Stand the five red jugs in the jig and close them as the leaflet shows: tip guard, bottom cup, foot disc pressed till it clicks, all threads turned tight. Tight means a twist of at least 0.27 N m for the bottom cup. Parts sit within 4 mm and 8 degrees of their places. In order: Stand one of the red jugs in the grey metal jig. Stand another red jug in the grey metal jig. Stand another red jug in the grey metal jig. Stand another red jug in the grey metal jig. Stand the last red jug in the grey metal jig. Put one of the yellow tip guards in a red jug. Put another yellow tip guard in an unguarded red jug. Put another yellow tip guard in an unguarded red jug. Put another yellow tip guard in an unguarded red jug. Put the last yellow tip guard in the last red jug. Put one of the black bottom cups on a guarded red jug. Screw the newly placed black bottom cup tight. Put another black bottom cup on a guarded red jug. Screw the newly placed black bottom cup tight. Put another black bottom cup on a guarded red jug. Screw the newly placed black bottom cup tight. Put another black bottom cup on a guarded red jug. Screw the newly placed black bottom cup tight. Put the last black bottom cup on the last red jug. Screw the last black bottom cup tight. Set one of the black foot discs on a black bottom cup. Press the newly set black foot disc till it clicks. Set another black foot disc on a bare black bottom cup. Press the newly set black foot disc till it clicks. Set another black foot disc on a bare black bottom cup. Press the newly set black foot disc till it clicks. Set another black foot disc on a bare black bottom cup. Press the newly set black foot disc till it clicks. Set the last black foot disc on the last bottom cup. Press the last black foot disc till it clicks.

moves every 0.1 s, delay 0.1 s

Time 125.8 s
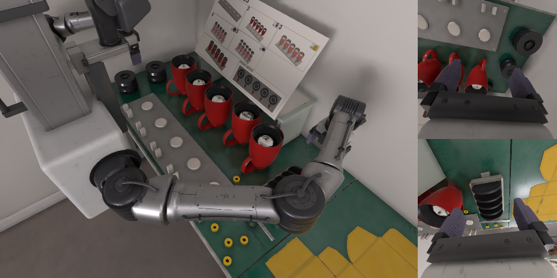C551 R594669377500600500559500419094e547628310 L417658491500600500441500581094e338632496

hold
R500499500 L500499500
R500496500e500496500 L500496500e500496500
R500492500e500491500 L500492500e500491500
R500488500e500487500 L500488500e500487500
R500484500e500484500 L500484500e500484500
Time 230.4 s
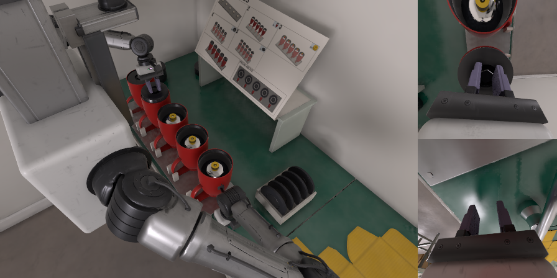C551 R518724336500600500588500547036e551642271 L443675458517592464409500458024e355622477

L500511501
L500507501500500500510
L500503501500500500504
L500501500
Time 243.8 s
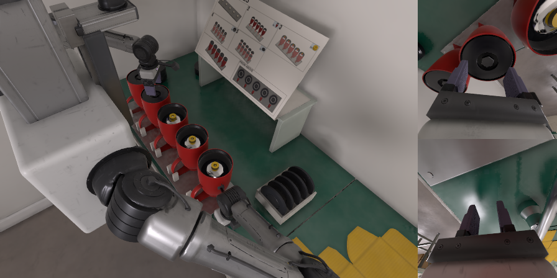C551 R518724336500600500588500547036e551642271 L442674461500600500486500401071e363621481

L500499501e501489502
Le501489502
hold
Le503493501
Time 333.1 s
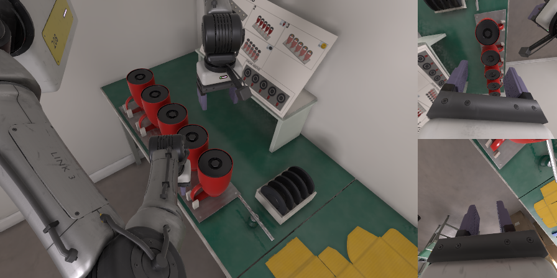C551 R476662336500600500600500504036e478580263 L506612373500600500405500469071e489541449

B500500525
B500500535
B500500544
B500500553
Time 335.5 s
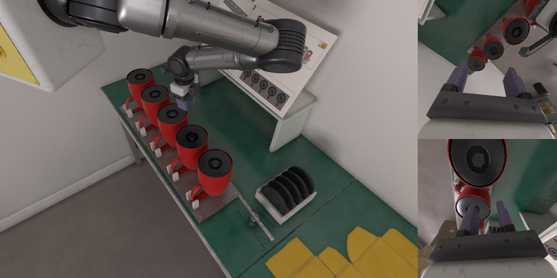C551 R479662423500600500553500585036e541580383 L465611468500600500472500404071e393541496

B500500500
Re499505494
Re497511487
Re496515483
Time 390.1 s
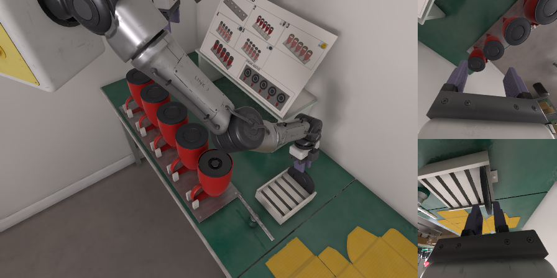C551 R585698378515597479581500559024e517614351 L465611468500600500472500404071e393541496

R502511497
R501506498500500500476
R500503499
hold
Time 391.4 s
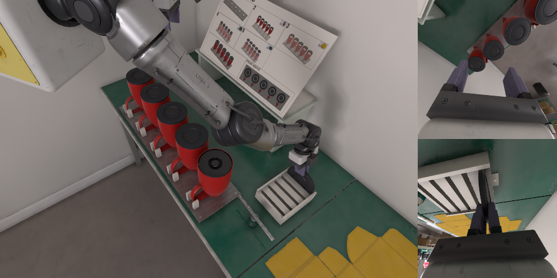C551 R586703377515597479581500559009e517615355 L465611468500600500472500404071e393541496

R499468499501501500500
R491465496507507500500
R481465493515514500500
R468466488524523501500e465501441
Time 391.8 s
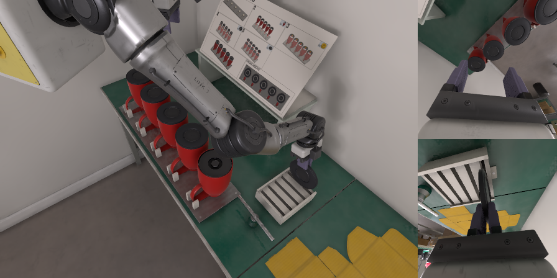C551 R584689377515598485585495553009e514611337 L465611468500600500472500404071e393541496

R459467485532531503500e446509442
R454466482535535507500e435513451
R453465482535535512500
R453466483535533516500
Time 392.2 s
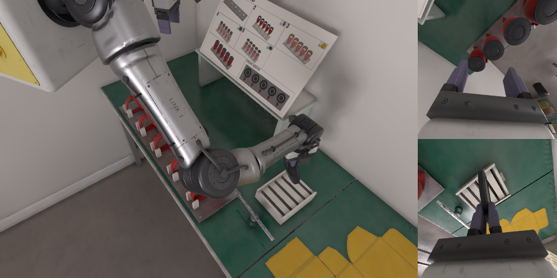C551 R569676371511598519598486514009e496614319 L465611468500600500472500404071e393541496

R451469484535532520500
R448473485534530525500
R446479487534527528500
R447490490533524531500
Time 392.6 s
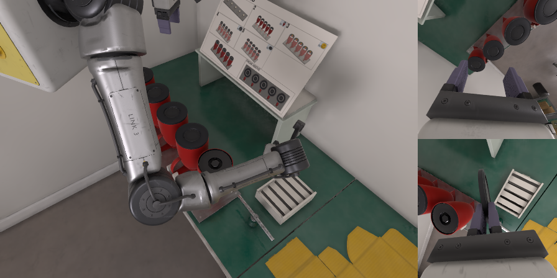C551 R548662364504580560592520468009e469619311 L465611468500600500472500404071e393541496

R447501491532521535500
R449514492531516538500
R452523492530513539500e473511519
R455530493529509539500
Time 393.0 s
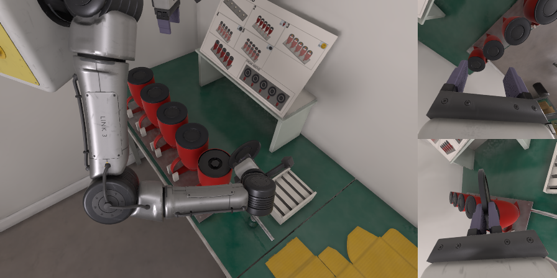C551 R526661360496545589557575465009e448623314 L465611468500600500472500404071e393541496

R459531493526504537500
R470524494519501528500
R481515496512500518500
R491508499505499509500
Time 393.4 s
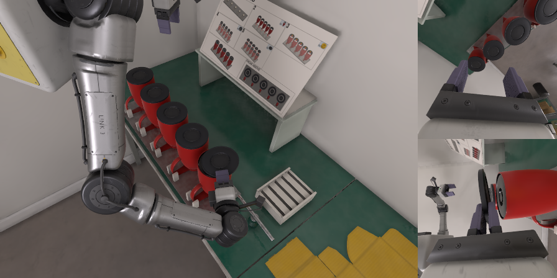C551 R509673356491506599508600495009e445627321 L465611468500600500472500404071e393541496

hold
hold
R500500500500500500500
hold
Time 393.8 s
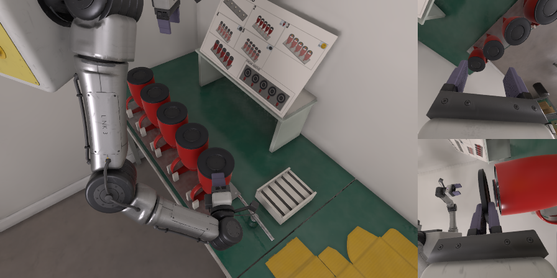C551 R507675356490500600500600500009e446627322 L465611468500600500472500404071e393541496

R500503500
R500507500
R500510500
R500511500
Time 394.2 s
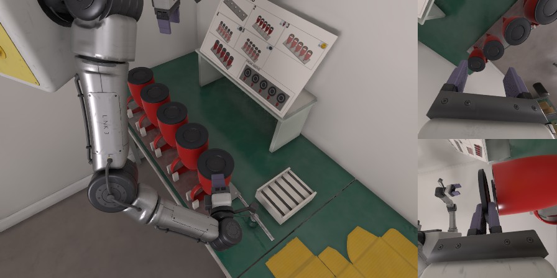C551 R507677356490500600500600500009e447628322 L465611468500600500472500404071e393541496

R501508500
R501505500500500500511
R500502500
hold
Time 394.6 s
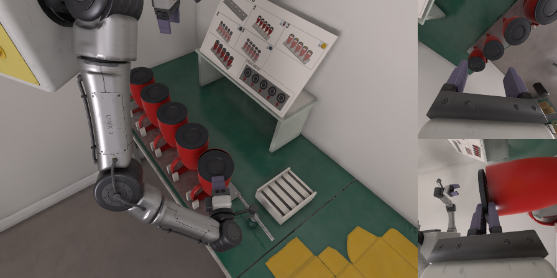C551 R507680356490500600500600500009e449628323 L465611468500600500472500404071e393541496

hold
hold
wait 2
R500500497
R500500493
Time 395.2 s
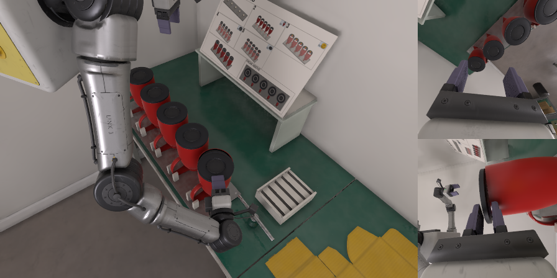C551 R507680356490500600500600500020e449629323 L465611468500600500472500404071e393541496

R501500487
R502499484
R502493489
R500489498
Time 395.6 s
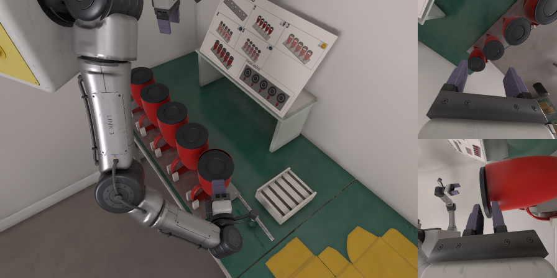C551 R507680351490500600500600500020e451628321 L465611468500600500472500404071e393541496

R499491506
R499496511
R499499513
R498500513
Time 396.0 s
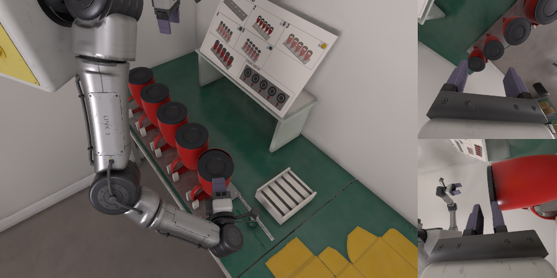C551 R507676353490500600500600500020e448627321 L465611468500600500472500404071e393541496

R499500510
R500500506
hold
hold
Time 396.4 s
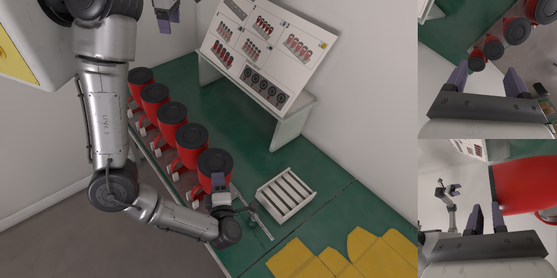C551 R507677357490500600500600500020e447628322 L465611468500600500472500404071e393541496

R500497500
R500494499
R500490497499500500500
R500487499497500500500
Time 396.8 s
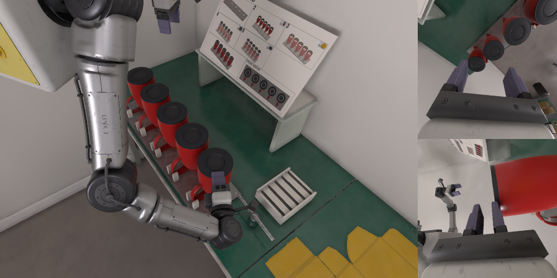C551 R507675357490500600500600500020e446628322 L465611468500600500472500404071e393541496

R499490509492500500500
R498496521486500499500
R497501529481500498500
R497503531479500498500
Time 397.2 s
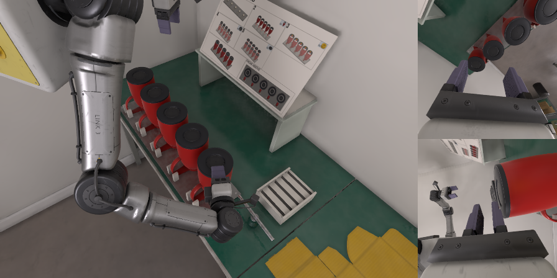C551 R506672362490516598501599484020e438625320 L465611468500600500472500404071e393541496

R497504529481500498500
R498504525484500498500
R499506514490500499500
R500509504
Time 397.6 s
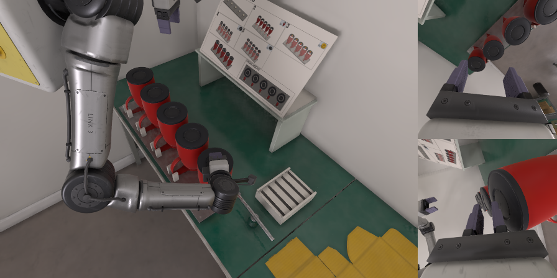C551 R505673374491541591504591459020e434625321 L465611468500600500472500404071e393541496

R500510499
R500509499
R499509500
R499510500
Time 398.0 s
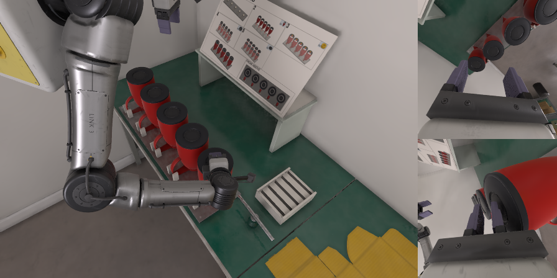C551 R505676374491541591504591459017e435625321 L465611468500600500472500404071e393541496

hold
hold
R499506500
R499501501
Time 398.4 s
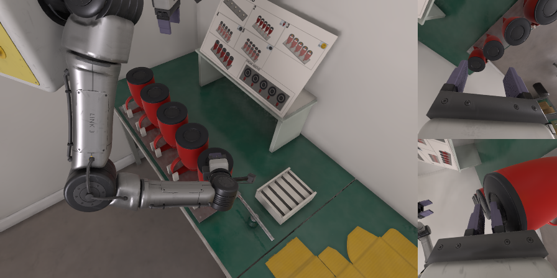C551 R505676374491540591504592460016e435625321 L465612468500600500472500404071e393542496

R499492501
R500483499
R501474491
R502471482499500499540
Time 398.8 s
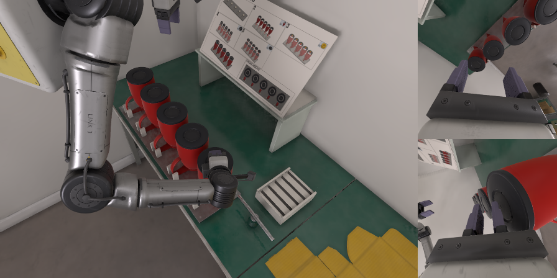C551 R505672374491542590504591458020e434624320 L465612468500600500472500404071e393541496

R502471472
R503472466
R504472464501500500500
R503475468
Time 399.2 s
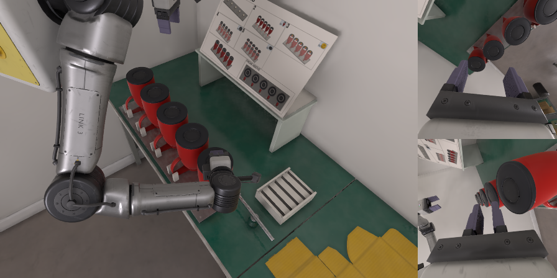C551 R506658361491543590505590457024e432616310 L465611468500600500472500404071e393541496

R502482477
R502489485
R501494493
hold
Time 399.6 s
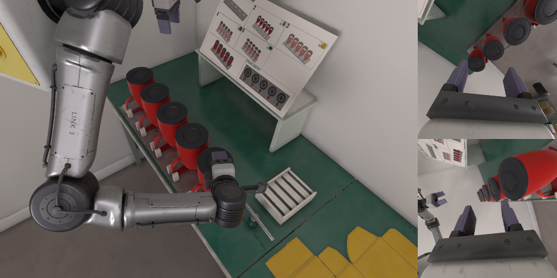C551 R507651352491542590505591458059e432613306 L465611468500600500472500404071e393541496

hold
hold
hold
hold
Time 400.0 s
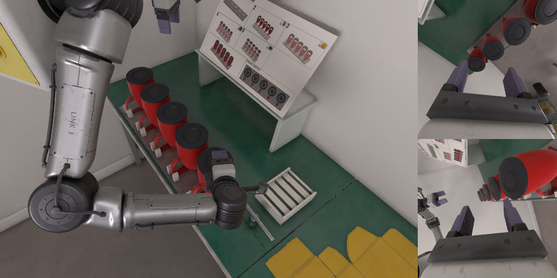C551 R507651352491542590505591458060e432613306 L465611468500600500472500404071e393541496

hold
hold
hold
hold
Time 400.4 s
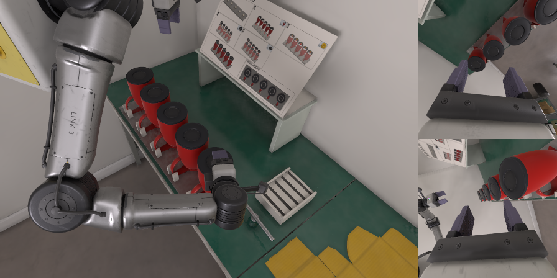C551 R507651352491542590504591458060e432613306 L465611468500600500472500404071e393541496

done
